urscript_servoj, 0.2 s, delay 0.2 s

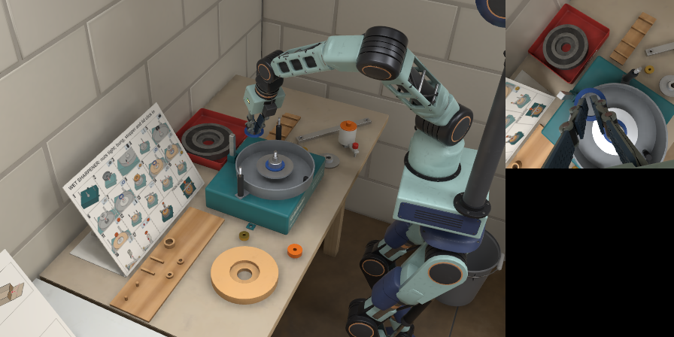R joints -57 42 -67 112 40 38 19, 542 -18 990, 26 -25 -93, -72 -70 -2, 16. Torso joints 381. Base. Camera 90 1328 2032, 25 -72 -64, -95 -33 1
servoj([-1.0003, 0.7317, -1.1705, 1.9617, 0.6895, 0.6615, 0.3293])
rq_move(225)
set_torso([0.381])
set_base([0.000, 0.000, 0.0000])

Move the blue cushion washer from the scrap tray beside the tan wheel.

servoj([-1.3727, 0.7294, -1.2623, 2.1089, 0.6532, 0.6569, 0.5393])
